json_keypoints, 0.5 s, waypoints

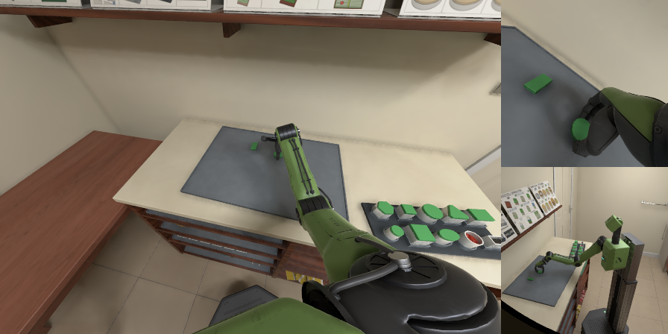R 652 -340 26, 0 0 -100, 86 -51 0, 41, tips 15 16 125, 24 72 126, 6 71 126, -10 40 66. Base. Head -18 48. Camera 125 -25 592, 64 -21 -74, -31 -95 0
{"arm": {"points": [651.8, -340.9, 145.8, 625.6, -325.0, 25.9, 677.8, -355.8, 25.8], "thumb": [14.8, 16.0, 124.8], "index": [24.0, 71.9, 125.6], "middle": [6.4, 71.3, 126.2], "ring": [-9.9, 40.3, 65.9]}, "base": [0.0, 0.0, 0.000], "head": [-0.314, 0.839]}

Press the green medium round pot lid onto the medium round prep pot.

{"arm": {"points": [652.3, -342.6, 172.0, 634.0, -331.2, 52.1, 670.1, -352.9, 52.0], "thumb": [16.8, 41.8, 118.3], "index": [22.9, 59.5, 122.6], "middle": [5.4, 59.0, 121.5], "ring": [-9.9, 40.3, 62.9]}, "head": [-0.312, 0.840]}
